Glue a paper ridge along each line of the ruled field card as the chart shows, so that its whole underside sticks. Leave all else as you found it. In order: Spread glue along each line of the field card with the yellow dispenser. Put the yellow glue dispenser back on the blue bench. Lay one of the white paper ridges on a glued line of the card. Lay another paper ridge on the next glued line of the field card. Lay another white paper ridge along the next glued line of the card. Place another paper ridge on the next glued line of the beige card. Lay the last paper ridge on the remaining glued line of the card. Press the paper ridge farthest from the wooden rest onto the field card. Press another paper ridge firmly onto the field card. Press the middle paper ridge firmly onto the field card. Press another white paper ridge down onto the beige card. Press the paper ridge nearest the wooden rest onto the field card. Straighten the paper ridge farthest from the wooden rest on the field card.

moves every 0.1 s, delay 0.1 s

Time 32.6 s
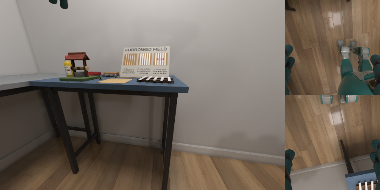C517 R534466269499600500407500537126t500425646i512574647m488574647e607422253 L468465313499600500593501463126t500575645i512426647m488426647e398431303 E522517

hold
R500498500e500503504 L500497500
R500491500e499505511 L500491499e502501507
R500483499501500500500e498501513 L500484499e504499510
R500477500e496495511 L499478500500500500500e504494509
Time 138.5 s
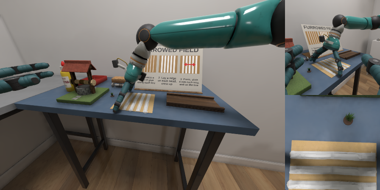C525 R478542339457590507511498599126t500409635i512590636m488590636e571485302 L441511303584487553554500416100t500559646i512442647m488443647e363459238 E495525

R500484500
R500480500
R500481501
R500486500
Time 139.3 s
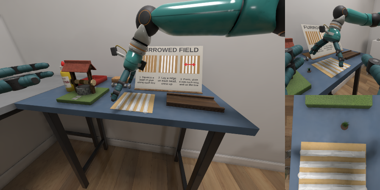C525 R478533339457590507511498599126t500409635i512590636m488590636e571481303 L441511303584487553554500416100t500559646i512442647m488443647e363459238 E495525

Lt500499500
Lt500485505i500506503m500505503
Lt500459508i500520507m500522508
Lt500435502i500535509m500537509
Lt500421485i500538506m500544505
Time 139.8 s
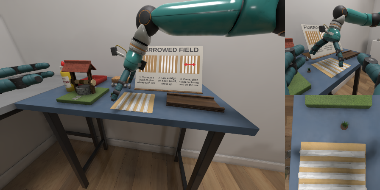C525 R478533339457590507511498599126t500409635i512590636m488590636e571481303 L441511303584487553554500416068t500536653i512451651m488452652e363459238 E495525

Lt500436478i500533502m500529502
Li500523499
Lt500481487i500512499
Lt500487491i500511499m500508499
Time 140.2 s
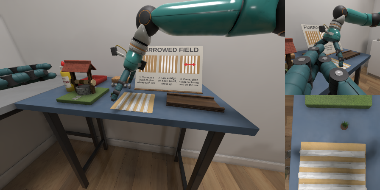C525 R478533339457590507511498599126t500409635i512590636m488590636e571481303 L441511303584487553554500416000t500478643i512477657m488476657e363459238 E495525

R500501500t500503502i500497502m500497502 L501500500m500508500
R500505500i500496502m500496502 L505503504502501504500t500486490
R500509501500501500500t500502502i500498502m500497502 L511508508504502510500t500486489i500510499
R500511501t500504502i500496502m500496502 L519514515508504518500i500509499m500507499
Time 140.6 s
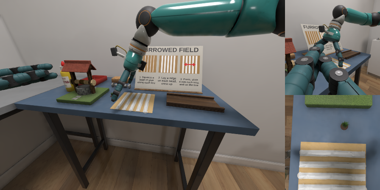C525 R478535340457590507511498599126t500411636i512587638m488587638e571482303 L443513305585491552552506415000t500480644i512477658m488476658e364460239 E495525

R500510501500501500500t500511506i500490505m500490505 L526518521510506524500t500485488i500510499m500508499
R500507501t500502501i500498501m500499500 L530521524511508529500t500484487i500511499m500509499
Rt500505503i500495502m500496502 L530522524512509531500t500484486i500512499e513495529
Rt500494497i500506497m500506497 L528521523512510532500i500510499
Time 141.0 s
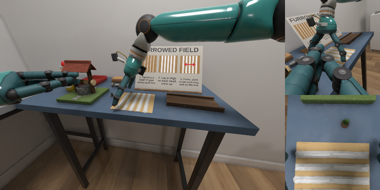C525 R477538340457590507512498599126t500417640i512582641m488583640e571483303 L456522314589518542533539414000t500481644i512477658m488477658e368460250 E495525

L526519523511511532500i500511499m500507499
Rm500504498 L523518521511512531500t500479482
L522516520511513530500t500481483
L518515517510513529500t500482484i500510499
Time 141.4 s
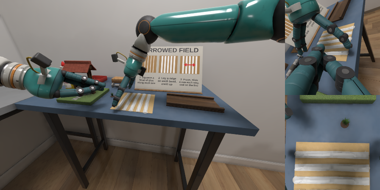C525 R478538340457590507512498599126t500412637i512587639m488587638e571484303 L465531321582546534499559419000t500481644i512478658m488478658e378453265 E495525

L515513515509512527500t500484485m500506500e544463537
L510509511507509520500t500482483i500509499
L506506506504506513500t500483484m500504500
L502504502502503507500
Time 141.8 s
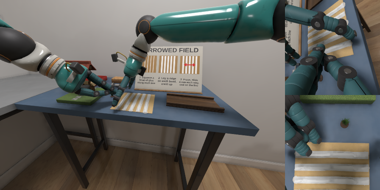C525 R478538340457590507512498599126t500412637i512587638m488587638e571484303 L469536327567568529466563430000t500482643i512479658m488478658e393442276 E495525

Lm500504500
Lt500484485i500508499m500505500
hold
Lt500484484
Li500507499m500504500
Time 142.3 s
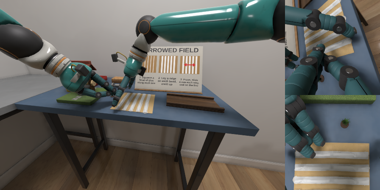C525 R477538340457590507512498599126t500412637i512587638m488587638e571484303 L470537327565571529462562431000t500483642i512479658m488479658e394441277 E495525

Lt500484484
L500500499t500483483
Lt500484484
Lt500484484m500502500
Lt500482483
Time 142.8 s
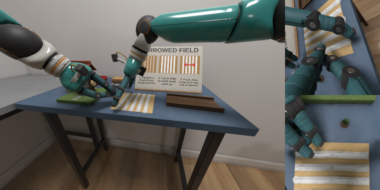C525 R477538340457590507512498599126t500412637i512587638m488587638e571484303 L470537327565570529463562431000t500483641i512480657m488478658e394441277 E495525

hold
R500503502 L501503500m500504500
R501507505 L502508499
R501511505 L502511498t500481482
R501511503 L502512499t500482483m500503500
R501508501 L502511499t500481482m500502500
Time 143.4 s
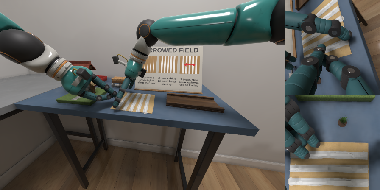C525 R478541342457590507512498599126t500412637i512587638m488587638e570486302 L470540327565571529463562431000t500482641i512480657m488478658e393445278 E495525

R500503500 L502508499t500485485
L500504500t500484484m500504500
L500502500t500484485
hold
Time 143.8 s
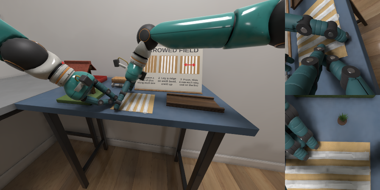C525 R478543342457590508512497599126t500412637i512587638m488587638e570486302 L471543326565570529462562431000t500483640i512480657m488478658e393448278 E495525

L500500500m500503500
Lm500502500
hold
Lm500504500
hold
Lt500481483
Lt500484485m500503500
Lt500482484m500502500
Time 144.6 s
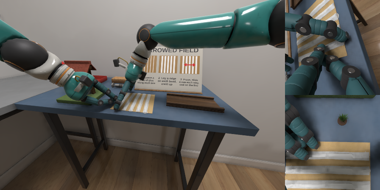C525 R478542342457590508512497599126t500412637i512587638m488587638e570486302 L471543326565570529462562431000t500482641i512480657m488477658e393448278 E495525

hold
Lm500504500
L500501501
L500502501
L500502500m500503500
Lt500485486m500502500
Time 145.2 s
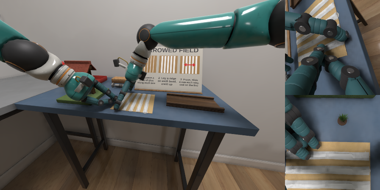C525 R478542342457590508512497599126t500412637i512587638m488587638e570486302 L471544327565570528463562431000t500481640i512479658m488477658e393448278 E495525

Li500506499
Lt500483484m500504500
Lt500484485
L500501500
L500502500t500484486m500502500
hold
Lt500484487
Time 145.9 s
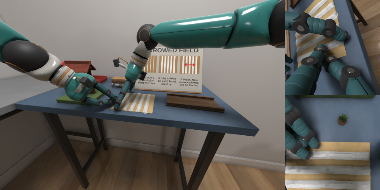C525 R478542342457590508512497599126t500412637i512587638m488587638e570486302 L471544327565570529463562431000t500482640i512479657m488476658e393449278 E495525

hold
Lt500485488m500503500
Lt500485488
L500501500t500484487i500506499
L500502500t500485488
Lt500485487
Lt500484486m500503500
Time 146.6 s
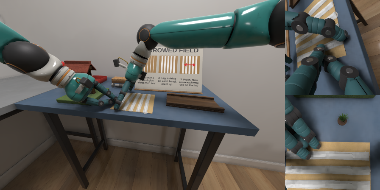C525 R478542342457590508512497599126t500412637i512587638m488587638e570486302 L471545327565570529463562431000t500481641i512479657m488476658e393449278 E495525

Lt500485487
Lt500486488
L500501500t500484486
Lm500504500
L500502500t500486487
Lt500485487
hold
Lt500483485m500506500
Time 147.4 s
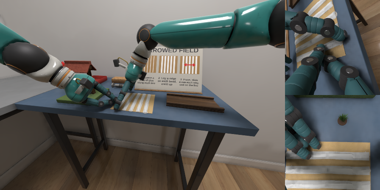C525 R478543342457590508512497599126t500412637i512587638m488587638e570486302 L471545327565570529463563432000t500481641i512479657m488475658e393450278 E495525

Lt500486489m500508499
Rt500504503i500496503m500498502 Lt500485488m500510499
Rt500510507i500490507m500490507 Lm500514498
Rt500503501i500498501m500499500 Lt500484487m500516498
Rt500505503i500496502m500496502 Lm500517497
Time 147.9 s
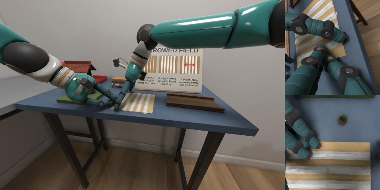C525 R478542342457590507512498599126t500416640i512582642m488582642e570486302 L471545327565570529463563432000t500481642i512479657m488477658e393450278 E495525

Rt500506503i500496502m500497502 Lt500484486m500513498
Rm500496502 Lt500486488m500515498
Rm500497502 Lt500485487m500516497
Rm500498501 Lm500516497
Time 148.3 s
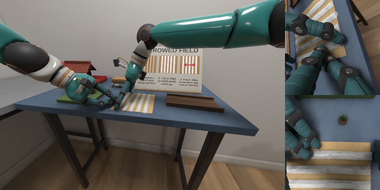C525 R478542341457590507512498599126t500419642i512578644m488579643e570486302 L471545327565570529463563432000t500481641i512479657m488477658e392450278 E495525

Rt500504502 Lt500482484m500520497
Rt500505502i500499500m500499501 Lt500486488m500523496
Ri500498501m500498501 Lt500484487m500524495
Rt500505502 Lm500526495
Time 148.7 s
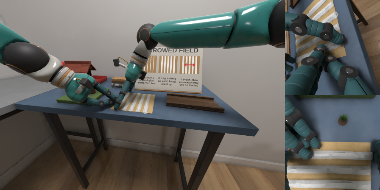C525 R478542341457590507512498599126t500420642i512577645m488579644e570486302 L471545327565570529463563432000t500481641i512479657m488478658e392450278 E495525

Lt500486488m500527494
Rt500505503i500499501m500497502 Lt500486487
Ri500499501 Lm500527494
R500502501t500506503i500498501m500496502 Lt500485486m500527493
R500503501t500507503i500497501m500495502 Lt500484486m500528493
R499504500t500506503i500498501 Lt500483486
R498504500t500505502m500496501 Lt500485487
R498504499t500504502i500501499m500497501 Lt500484486m500528493
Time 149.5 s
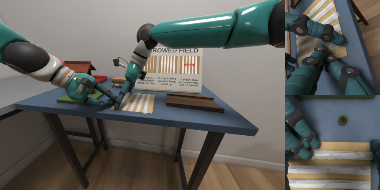C525 R478542342457590507512498599126t500420643i512574647m488579644e569486302 L471544327565570529463563432000t500482641i512480657m488480657e392450278 E495525

R497503498i500501499 Lm500529493
R497503498 Lt500485487m500530492
R496503498t500503501 Lt500483485m500531492
Ri500501500 Lt500485486
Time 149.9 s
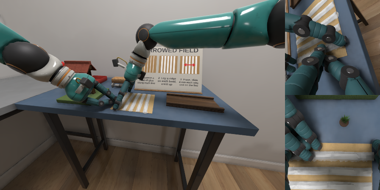C525 R477542341457590507512498599126t500420643i512574646m488581643e569486302 L471544327565570529463563432000t500482641i512480657m488480657e392450278 E495525

R499502499 Lt500483485
R501502499 Lt500484486m500531492
R503502499 Lt500482484
R504502499t500505503i500498501m500492504 Lt500483485
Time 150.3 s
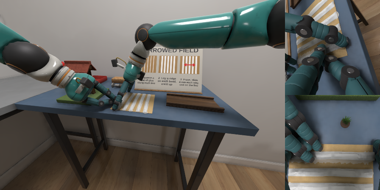C525 R477542340457590507512498599126t500420643i512575646m488581643e570486302 L471544327565570529463563432000t500482641i512480657m488480657e392450278 E495525

R505502499m500491504 Lt500482484m500532492
R505502500m500492504 Lt500483485
R505503500t500504502m500493503 Lt500482484
Ri500501500m500494503 Lt500482484m500531492
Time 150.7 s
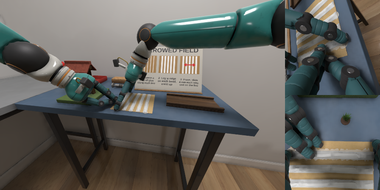C525 R478542340457590507512498599126t500420643i512574647m488580643e571486302 L471544327565570529463563432000t500482641i512481657m488481657e392450278 E495525

Rt500503501 Lt500482483m500530492
R500503500i500501499m500495502 Lt500483484
R499503500 Lt500482483m500529493
R498502501i500501499m500495502 Lt500482483
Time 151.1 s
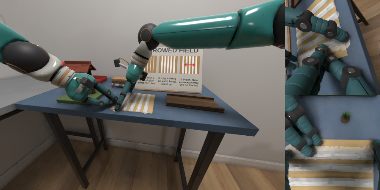C525 R478542340457590507512498599126t500420643i512574646m488581643e571486302 L471544327565570529463563432000t500483641i512481657m488482657e392450278 E495525

R497502501 Lm500528493
Lt500483484m500526493
Lt500484485
Rm500496502
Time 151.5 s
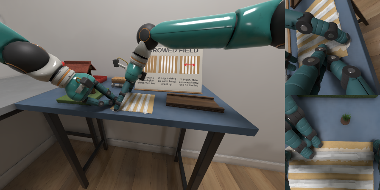C525 R478542340457590507512498599126t500420643i512575646m488581643e570486302 L471544327565570529463563432000t500484641i512482657m488482657e392450278 E495525

Lm500525494
Rt500503501m500497501 Li500504500m500524494
R499501500t500501501m500499501
Rt500499500i500501500m500501500 Lm500523495
R500501501t500498499i500502500m500502499 Lm500522495
Rt500497498i500504499m500503498 Lt500482483
R500500502t500496497i500505498m500504497 Lt500483484m500520495
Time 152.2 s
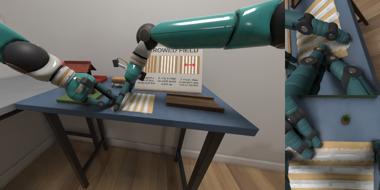C525 R478543340457590507512498599126t500418642i512577645m488582643e570486302 L471544327565570529463563432000t500484641i512482657m488482657e392450278 E495525

R500499502t500493494i500511492m500507494
R501495501t500494496i500509494m500504497 Lm500519496
R504493499t500497497m500502498
R512495495 Lm500518496
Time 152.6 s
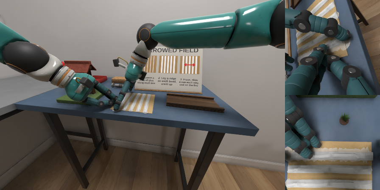C525 R479541341457590508512497599126t500411637i512587639m488588638e571485302 L471544327565570529463563432000t500483640i512482657m488481657e392450278 E495525

R518500493e520496498 Lt500483485m500517496
R514504495i500500499
R505507498 Lt500481482m500516497
Lt500483484m500515497
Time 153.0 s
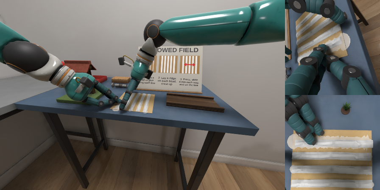C525 R484542339457590508512497599126t500412637i512587639m488587638e577485301 L471544327565570529463563432000t500483640i512482657m488481657e392449278 E495525

Rt500500501 Lt500485486m500514497
R500501500 Lt500485486m500514497
L499504499t500485488m500513497
Lm500512497
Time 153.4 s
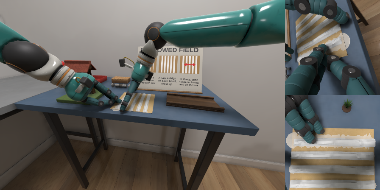C525 R484542339457590508512497599126t500412638i512587638m488587638e577485301 L471544327565570529463563432000t500483641i512482657m488481657e392449278 E495525

Lt500485487
Rt500506504i500493505m500491506 Lm500511498
Ri500490507m500489507
Rt500506504m500495504 Lm500510498
Rt500505503m500495503 Lm500510498
Rt500502501 Lt500486488m500509498
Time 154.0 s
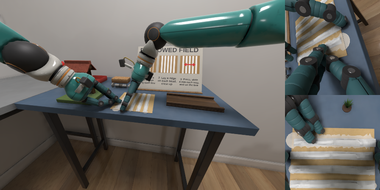C525 R484542339457590508512498599126t500417641i512579644m488580643e577485301 L471544327565570529463563432000t500483640i512482657m488480657e392449278 E495525

Rt500502501i500497501m500496502 Lt500482486m500509497
R500501501t500503501i500497501m500495502 Lt500486488m500508497
R500502501t500505503i500496502m500494503 Lt500485488
Ri500497501 Li500505499m500509496
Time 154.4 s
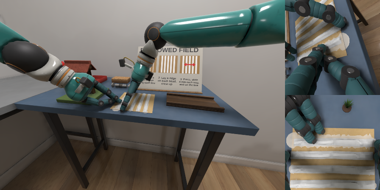C525 R484542339457590507512498599126t500418642i512576646m488579644e577485301 L471544327565570529463563432000t500480640i512480658m488479657e392449278 E495525

R498502500t500506503i500497501 Lt500487489m500512496
R497502501t500505502m500495502 Lt500487489i500505500
R496502501t500504501i500501500 Lt500488490i500506499m500513498
Rt500503501m500496502 Li500505500m500506501
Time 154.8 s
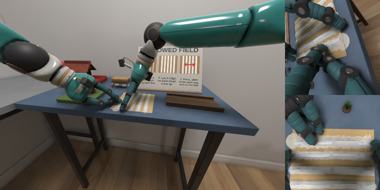C525 R483542339457590507512498599126t500419642i512572647m488579644e576485302 L471544327565570529463563432000t500479639i512479657m488480655e392449279 E495525

R498502500t500502501 Lm500504502
R500502500i500501499 Lt500489491
R502502500500499500500m500496502 Li500501500
R503502499t500502501m500496501 Lt500488490i500502500m500506499
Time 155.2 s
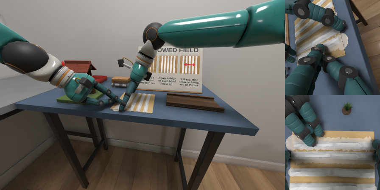C525 R483542339457590508512497599126t500418642i512574646m488580644e576485302 L471544327565570529463563432000t500479640i512478658m488477658e392449278 E495525

R505502499i500501500 Lt500488491i500503500m500510499
R505502499 Lt500490492m500511499
R505502499i500501500 Lt500488491i500504499
R504502500 Lm500515497
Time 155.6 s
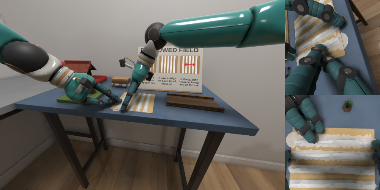C525 R484542338457590507511498599126t500418642i512575646m488580644e578485301 L471544327565570529463563432000t500479640i512477658m488477658e392449278 E495525

R502502500 Lt500490493i500502499m500517496
R500502500t500503501i500499500 Lt500490492i500502499m500518495
R498502500t500505502m500495502 Lt500490492i500503500m500524493
R497502501i500498501m500495503 Lt500488489m500525493
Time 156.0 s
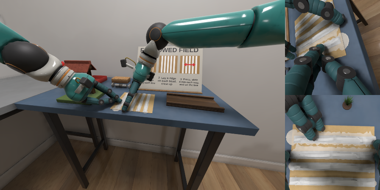C525 R485542338457590507511498599126t500418641i512575646m488579644e578485301 L471544327565570529463563432000t500478640i512478657m488479657e392449279 E495525

R497501501 Lt500491492i500504500m500526493
R497501501 Lt500490491i500504500m500518496
Rt500503502m500495502 Lt500492492i500503499m500515497
R499502500i500501500 Lt500491492m500513499
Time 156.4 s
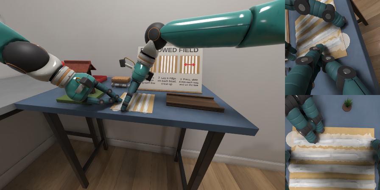C525 R484542339457590507511498599126t500419642i512573647m488580644e577485301 L471544327565570529463563432000t500478640i512477658m488480656e392449278 E495525

Rt500502501i500501499m500496501 Lt500490491m500518497
Ri500501499 Lt500491493i500503499m500517498
Rt500501501m500498501 Li500504500m500518497
R500501500t500500501i500500501m500500501 Lt500490492
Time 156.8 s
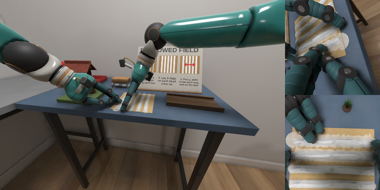C525 R484542339457590507511498599126t500418642i512574646m488580643e577485301 L471544327565570529463563432000t500479640i512479657m488478658e392449278 E495525

R500500500t500499499i500501500m500501500 Lt500487489m500519496
Rt500497498i500502499m500502499 Lt500490493i500502500m500520495
R501498500t500496497i500504498m500503498
R502494500t500493495i500510494m500507495 Lt500489492m500525493
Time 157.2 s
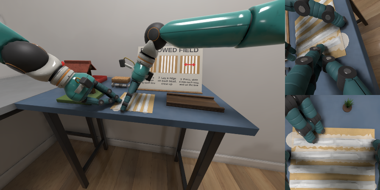C525 R484542339457590507511498599126t500417641i512575646m488582643e577485301 L471544327565570529463563432000t500478640i512478657m488479657e392449278 E495525

R508493499i500511493m500506495 Lt500491493m500527492
R516496497500501500500t500497497m500504496 Lt500490491m500528492
R517502497t500499499m500501498 Lt500489490m500518496
R509506499 Lt500491491m500514498
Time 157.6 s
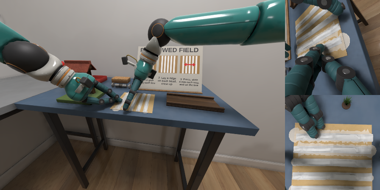C525 R489540338457590508512497599126t500411637i512586639m488588638e582484300 L471544327565570529463563432000t500478640i512477657m488481657e392449278 E495525

R502507500 Lm500512499
Rt500501501m500500501 Lm500514499
R500501500 Lt500487488
Lt500488490i500503500m500518496
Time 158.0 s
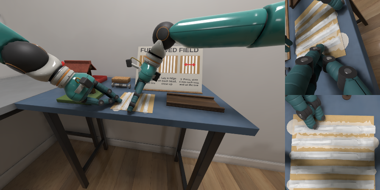C525 R490542338457590508512497599126t500411637i512587639m488588638e583485300 L471544327565570529463563432000t500479640i512478657m488478658e392449278 E495525

Rm500499500 Lm500519495
Rt500506504i500495504m500492505 Lt500489491
Lt500486489i500501500m500521494
Rt500506504i500494504m500495504 Lt500490493i500501500m500522494
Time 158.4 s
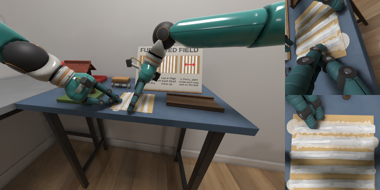C525 R490542338457590508512498599126t500414639i512585640m488584640e583485300 L471544327565570529463563432000t500478640i512477658m488480657e392449278 E495525

Rt500505503i500493504m500494503 Lt500489491m500525493
Rt500504502i500494503 Li500503499m500527493
Rt500501501i500498501m500498501 Lt500491492i500505499m500528492
R500501500t500502501i500498501m500496502 Lt500490491i500505498m500529492
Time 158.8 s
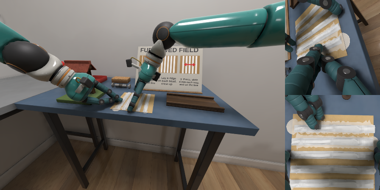C525 R490542338457590508512498599126t500419642i512578644m488580643e583485300 L471544327565570529463563432000t500478640i512477657m488481657e392449278 E495525

R500502500t500503501i500498501m500495502 Lt500489490i500507498m500529492
R499502500t500505502i500496502m500493503 Lm500530492
R498502501 Li500506499m500531492
R497502501 Lt500489491m500531491
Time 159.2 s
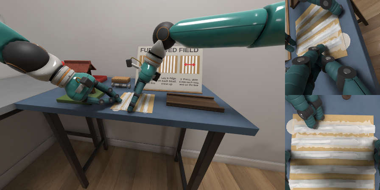C525 R490542338457590508512497599126t500419642i512576645m488580643e582485300 L471544327565570529463563432000t500478640i512479656m488481657e392449278 E495525

R496502501500499500500 Lt500488490i500505500m500532490
Lt500487490m500533489
Lt500488491m500534488
R500501500 Li500507499m500535487
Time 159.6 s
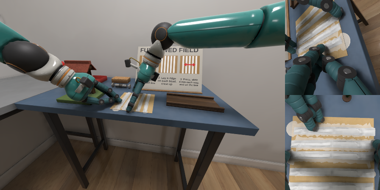C525 R489542338457590507511497599126t500419642i512574646m488580643e582486300 L471544327565570529463563432000t500478640i512479657m488482657e392449278 E495525

R502501500 Lt500490492i500506500m500535487
R503502499 Lt500489491
R505502499t500505502i500499500m500493503 Lt500489490i500506500m500535488
R505502499 Lt500490491i500505500
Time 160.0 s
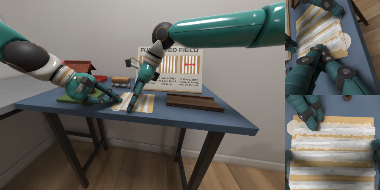C525 R490542338457590507511497599126t500419642i512574646m488580644e583486300 L471544327565570529463563432000t500478640i512477658m488483656e392449278 E495525

R505502500 Lt500488490i500504500m500534489
R504502500 Lt500487488m500533489
Rt500503502i500501500m500494503 Lt500485486m500532490
R500502500 Lt500489490i500504500
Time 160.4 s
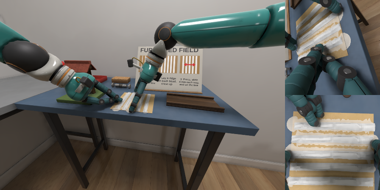C525 R491542337457590507511497599126t500419642i512573646m488580644e584486299 L471544327565570529463563432000t500479640i512477658m488483657e392449278 E495525

R498502500t500502501i500502499m500495502 Lt500488490i500503500
R497502501 Li500504499
R497502501t500502501 Lt500485487i500505499m500530491
R497501500 Lt500489491i500502499m500531490
